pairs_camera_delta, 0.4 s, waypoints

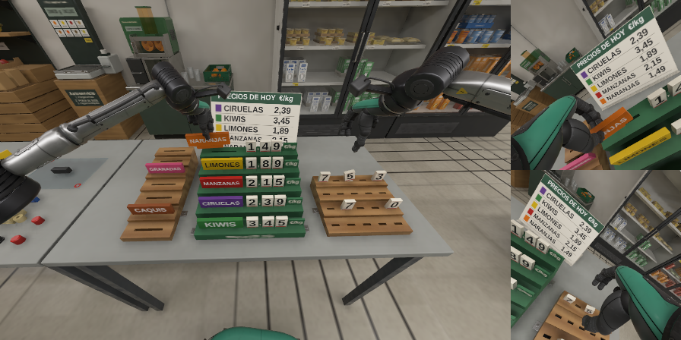R 264 -86 486, -2 71 71, 1 -71 71, 57, tips 14 10 124, 24 83 126, 6 83 126, -10 41 66, -21 39 60. L -156 -117 571, 2 70 72, 4 71 -70, 7, tips 15 -36 124, 24 -58 125, 7 -57 125, -10 -42 56, -22 -41 51. Base. Head 6 38. Camera 543, -1 -74 -67

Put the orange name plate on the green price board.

R: position x=+0 y=+0 z=+0 grip=-1 thumb thumb_x=+0 thumb_y=+0 thumb_z=+0 index index_x=+0 index_y=+0 index_z=+0 middle middle_x=+0 middle_y=+0 middle_z=+0 ring ring_x=+0 ring_y=+0 ring_z=+0 little little_x=+1 little_y=+0 little_z=-1 | L: position x=+37 y=+0 z=+24 rotation rx=+0.4 ry=+0.0 rz=+0.0 grip=-7 thumb thumb_x=+1 thumb_y=-16 thumb_z=-6 index index_x=-1 index_y=+7 index_z=-2 middle middle_x=-1 middle_y=+9 middle_z=-5 ring ring_x=+0 ring_y=+0 ring_z=+0 little little_x=+1 little_y=+1 little_z=+1 | base forward=+0 left=+0 turn_left=+0.0
